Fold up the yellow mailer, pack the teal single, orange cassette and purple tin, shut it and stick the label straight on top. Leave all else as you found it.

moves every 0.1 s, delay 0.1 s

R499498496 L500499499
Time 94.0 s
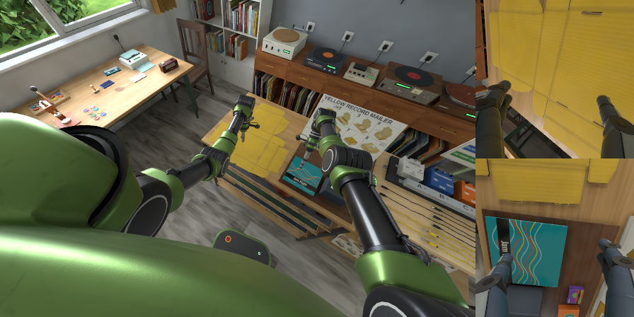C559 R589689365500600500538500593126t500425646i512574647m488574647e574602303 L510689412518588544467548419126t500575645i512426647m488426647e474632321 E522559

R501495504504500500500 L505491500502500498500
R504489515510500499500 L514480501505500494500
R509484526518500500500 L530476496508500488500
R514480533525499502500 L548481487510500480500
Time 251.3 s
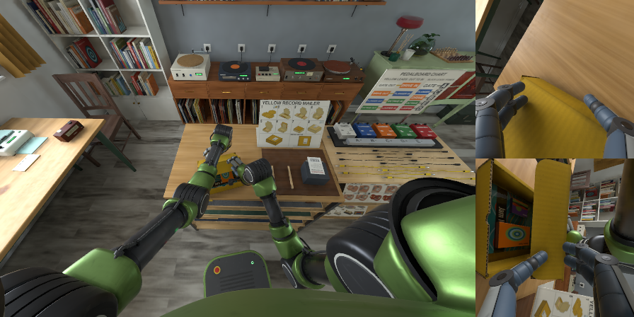C554 R490660354448547572472412538022t500481645i512520647m488521647e549658252 L460687390443582499569549553089t500554646i512447647m488449647e458629298 E490554

R501513494t500496501 L496497496497503508500m500498500
R501511491 L497498496498501504500
R501511491 L498499496500498500500
R501511490 L498500496501497498500t500499500
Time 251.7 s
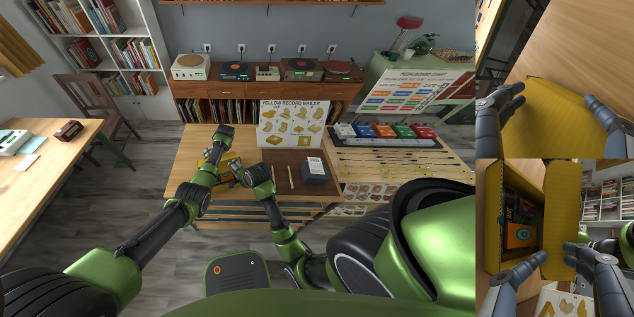C554 R490665352449547572472412538025t500478646i512520647m488521647e551658247 L459686389438578498567555550091t500555646i512447647m488447646e459628298 E490554

R501512491t500501500 L498501497501497497500
R501513491m500498500 L498501497501497497500t500498500
R501513492 L499501497502497496500
R501513493m500497500 L499501497502497496500t500498500
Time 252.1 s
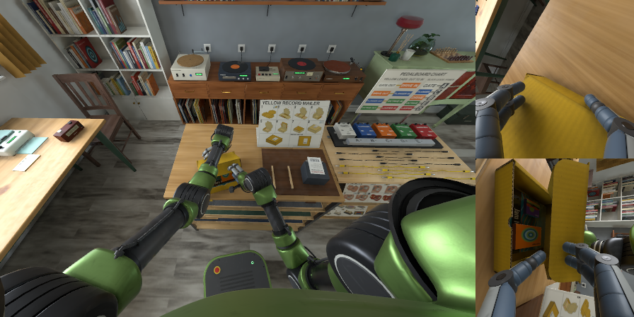C554 R491669349449546572472411537026t500478646i512520647m488522647e553657243 L459687389440580497566552554091t500555645i512447647m488447646e458629297 E490554

R501511494 L499501498502497497500
Rm500497500 L499500498501498497500
R500500497m500497500 L499500498501499498500
R500494496
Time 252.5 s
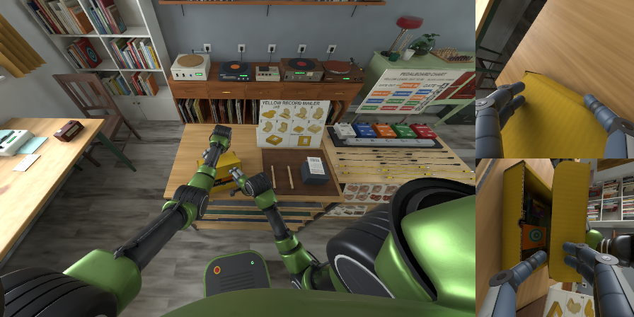C554 R491672347449547572472411537025t500478646i512520647m488521647e554657241 L459687388444583497567548557090t500554645i512447647m488447646e457630296 E490554

R490493487499500500500
R472497472497500498500 Lt500501500
R466500468
R475500478498500498500
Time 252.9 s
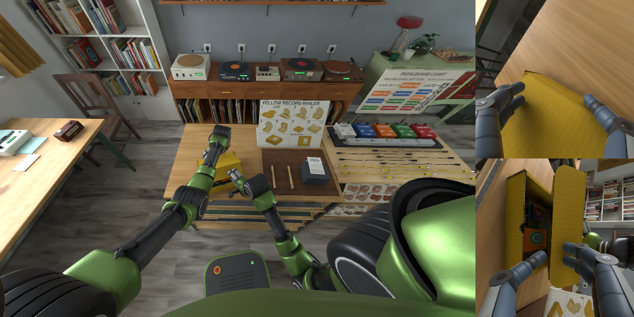C554 R486671341449549571471413539024t500479646i512520647m488519647e556657242 L459687388444583497567548557090t500554645i512447647m488447646e457630296 E490554

R490500491m500501500
Rm500502500
R500500499
hold
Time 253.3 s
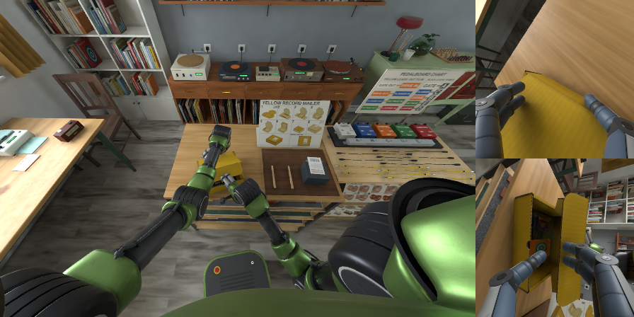C554 R482671338450550571470413540024t500479646i512520647m488520647e556657242 L459687388444583497567548557091t500554645i512447647m488446646e457631296 E490554

R502498501501497501500 L499500498501501500500m500501501
R507495507502492502500 L499500498501503501500
R509494511503491502500 L498500498501503501500m500502501
R505495512 L499500498m500502500
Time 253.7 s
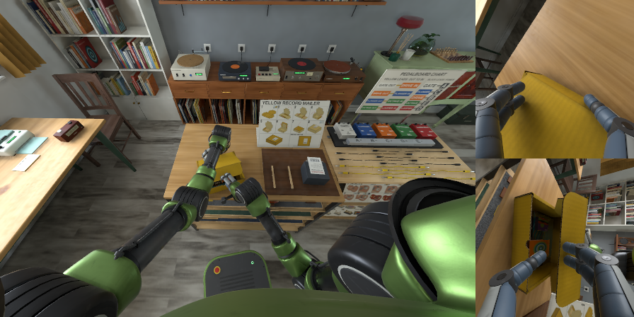C554 R484670339445548568470413538025t500479646i512520647m488520647e556657242 L459687388443582498568548556091t500554645i512447647m488446647e457631295 E490554

R500502509 Lm500501500
R498511505 Lt500499500
R498519502499500500500 L499500498501499499500
R499521501498500499500 L499500498501498498500m500500499
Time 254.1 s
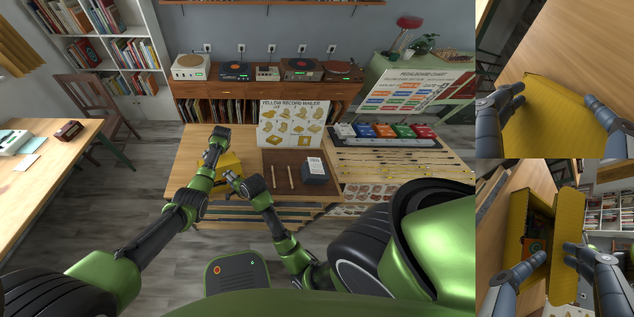C554 R484672343443547567469412535025t500479646i512520647m488521647e555657242 L459687388443582499568548556091t500555645i512447647m488447647e457632295 E490554

R499521501497500498500 L499501497502498497500
R498518503496500497500m500498500 L499501498502498497500
R498517504496500496500 L499501498502498498500m500499500
R498514504496500496500 L499500498501498498500
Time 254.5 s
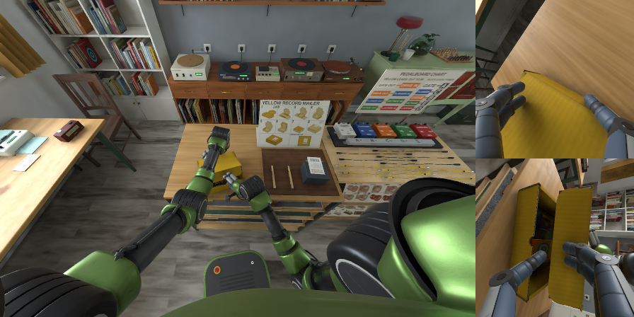C554 R484679343444551565467414538025t500479646i512520647m488521646e554657244 L458688388446584499568544559090t500554645i512447647m488447646e456633294 E490554

R499513502496500496500 L499500498501498497500t500499501
R499512500495500496500 L499501497502497496500
R500512499495500496500 L499502496502497496500
R500511498495500496500m500502501 L499503496503497496500
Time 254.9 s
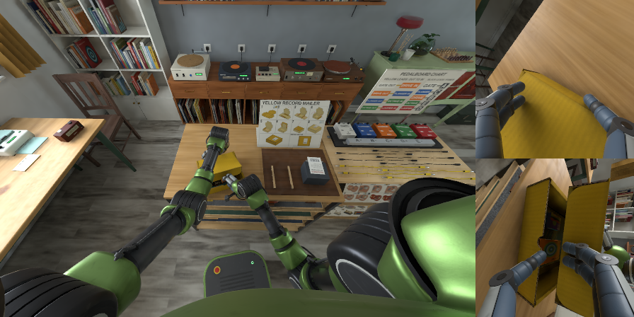C554 R484684344446557563463418543023t500479646i512520647m488518646e552658246 L458688388449586499568541561090t500554646i512447647m488447646e455634293 E490554

R500511497496500497500m500503501 L499503496503497496500t500500499
R500512496m500504501 L499504496503497496500m500501501
R500512496499500499500m500505501 L499504496503498496500
R500510496 L499504496503498496500t500501500
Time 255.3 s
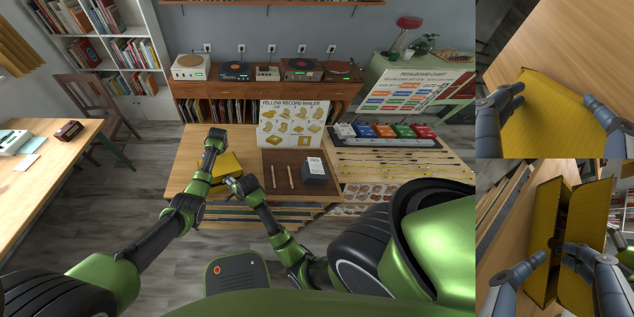C554 R484689343448561560460421546023t500479646i512520647m488518646e552658246 L458688387452588500567536564090t500553645i512447647m488446646e454636291 E490554

R500507495m500506502 L499504496m500502501
R501504493 L499504496502498497500
R503500489m500506502 L499505496503498496500
R505496483 L499505495504498495500m500503501
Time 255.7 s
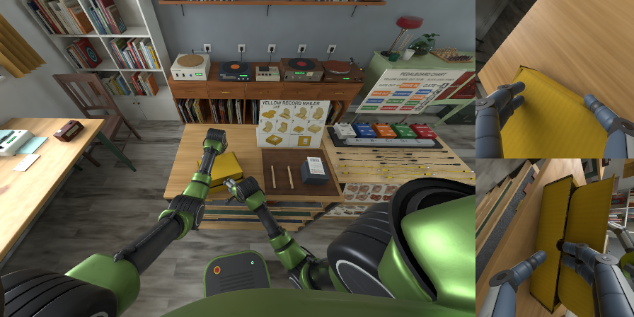C554 R485691340448561560460421546024t500479646i512520647m488519647e554657244 L458688387455589502568532566091t500554645i512447647m488446646e453637290 E490554

R505495483m500506501
Rm500500499 Lm500504501
R501499495m500497499 L498505497
Lm500505501
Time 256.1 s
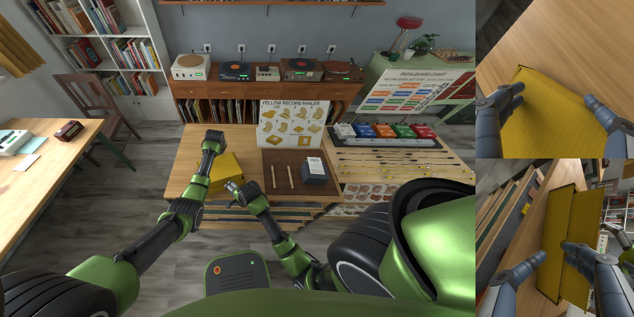C554 R486690336448561560460421546026t500479646i512520647m488523647e556657241 L458688387457590503568530567092t500554645i512447647m488445646e452638289 E490554

Lm500506501
hold
R506495502500501500500t500496500i500504500m500503500 L498503497502499498500m500507502
R517486506500504500500 L498500497m500508502
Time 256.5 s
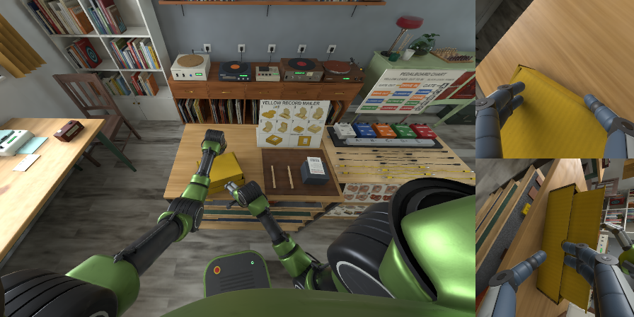C554 R487690336449561560460421546026t500478646i512521647m488521647e556657241 L458688387457590503568530567092t500554645i512447647m488445646e452638289 E490554

R529479516499511500500 L500491495502500498500
R537476528499518500500m500502500 L502479492502502498500
R542479540498525500500 L508468484503506496500m500505500
R545483548498531499500 L514464471504512494500m500498499
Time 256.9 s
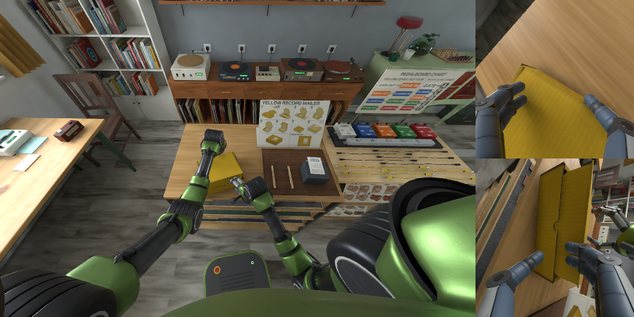C554 R497683343458562566468421553032t500475646i512524647m488524647e553657243 L459684385459591505569527567089t500555645i512447647m488451648e452640286 E490554

R547487552498534499500 L521470458505517491500m500496499
R548490554498536499500 L525478448505521490500m500495499
R549493553498537500500 L527488445505522489500
R551495552498538500500 L526499447505522490500
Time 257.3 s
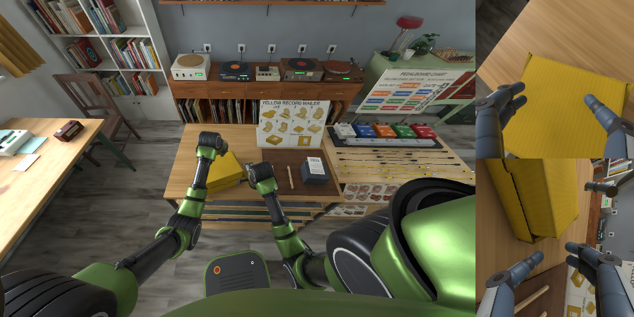C554 R515679363488564576492423564032t500475646i512524647m488524647e547658256 L467674371471594518584515552090t500555645i512447647m488448647e449649270 E490554

R553496550498539499500 L522509455504518492500
R555497549499540499500 L516517466503513494500
R557497547499541498500 L510521478501507496500
R559498544499541498500 L506524487
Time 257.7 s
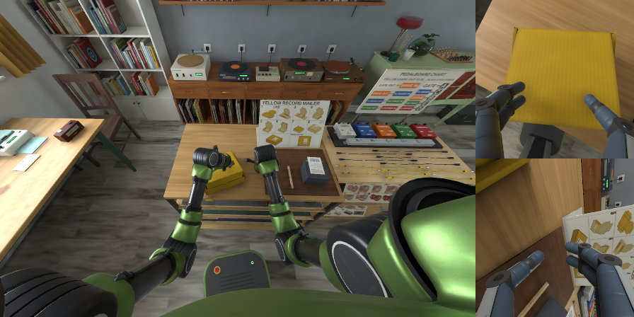C554 R538678383529566570526425560032t500475646i512524647m488524647e544655275 L475678356486595528594504533091t500555645i512447647m488447646e446655256 E490554

R559497540499541498500 L503524492
R559497536500541498500 L502522495
R559497531500541498500 L501517497
R558497526501541497500 L500515498500501500500
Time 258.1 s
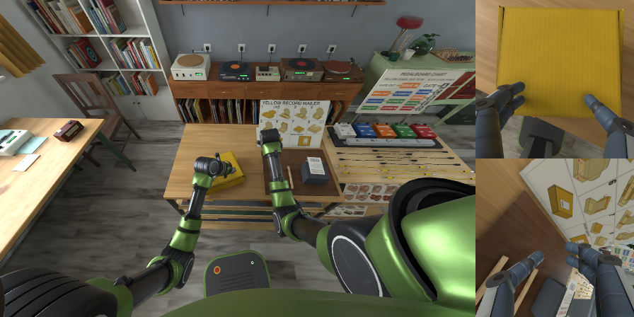C554 R557678395557566549548425544032t500475646i512524647m488524647e544647294 L476685354487595528594504533091t500554645i512447647m488446646e446656252 E490554

R558497521501541496500 L500511499
R556498516501541495500
R554500510501540495500 L500500499
R552502504501540495500 L499495499
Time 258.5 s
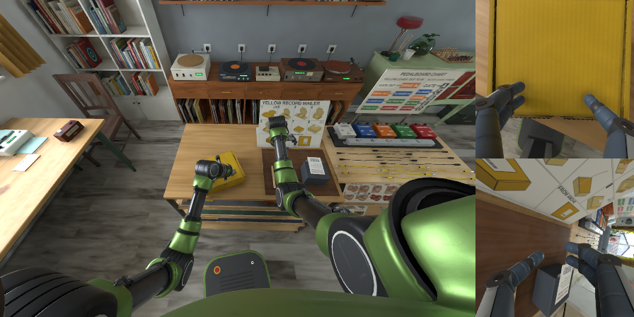C554 R578677402577562514560422515032t500475646i512524647m488524647e548635313 L476688354487595528595503532091t500554645i512447647m488446646e445656251 E490554

R548506496502539494500 L497487500
R544511486502538494500 L493477501
R534518479502531495500 L484470505498500499500
R521523477501521496500 L470469509496500498500
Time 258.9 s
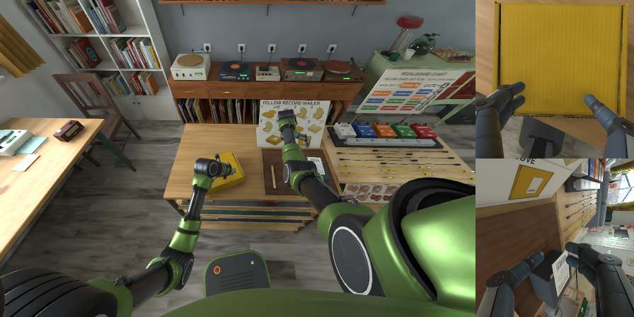C554 R596680399579556476554417486032t500475646i512524647m488524647e555622324 L474683354487595528595504532091t500554645i512447647m488447646e445655253 E490554

R509521481501511498500 L456472514494499497500
L443477519493499497500
R499504495 L439482520493500497500
L442487519493500497500
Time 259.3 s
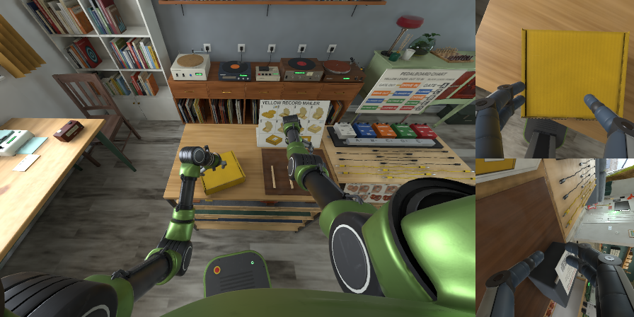C554 R600687394577554465549416477032t500475646i512524647m488524647e557622325 L456673360491598520595502532091t500554645i512447647m488447646e441652264 E490554

L451491516494500498500
L461494513495500498500
L473496508497500499500
L485498503
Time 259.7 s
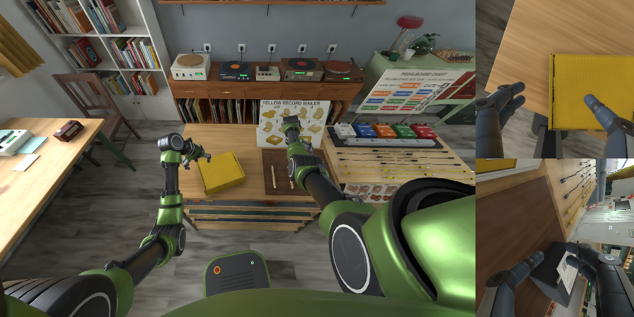C554 R600687393577554466550416477032t500475646i512524647m488524647e557622324 L442671365494599514595502532091t500554645i512447647m488447646e436648272 E490554

hold
L499499499
hold
hold
